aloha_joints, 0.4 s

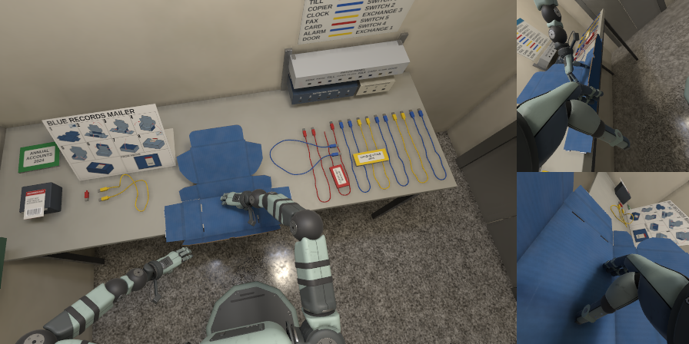R joints 107 6 20 80 -15 -10 -62, 559 -34 862, 3 3 -100, 44 90 4, 81, tips 13 -13 102, 18 89 104, 4 88 105, -10 90 102. L joints 134 63 11 131 8 -1 -103, 366 203 902, 4 -7 -100, -47 88 -8, 81, tips 13 10 103, 18 -88 105, 3 -89 105, -11 -90 102. Torso joints 763. Base. Camera 234 -78 2084, 35 -6 -94, -19 -98 0
[2.342, 1.097, 0.190, 2.279, 0.136, -0.016, -1.801, 1.00, 0.013, 0.010, 0.103, 0.018, -0.088, 0.105, 0.003, -0.089, 0.105, -0.011, -0.090, 0.102, 1.868, 0.113, 0.345, 1.397, -0.261, -0.183, -1.085, 1.00, 0.013, -0.013, 0.102, 0.018, 0.089, 0.104, 0.004, 0.088, 0.105, -0.010, 0.090, 0.102, 0.763, 0.000, 0.000, 0.000]

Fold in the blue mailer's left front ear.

[2.191, 1.017, 0.272, 2.166, 0.061, -0.042, -1.782, 1.00, 0.013, 0.010, 0.103, 0.018, -0.089, 0.105, 0.003, -0.089, 0.106, -0.011, -0.090, 0.102, 1.835, 0.105, 0.342, 1.366, -0.257, -0.196, -1.084, 1.00, 0.013, -0.006, 0.104, 0.018, 0.089, 0.104, 0.003, 0.092, 0.106, -0.010, 0.090, 0.102, 0.762, 0.000, 0.000, 0.000]
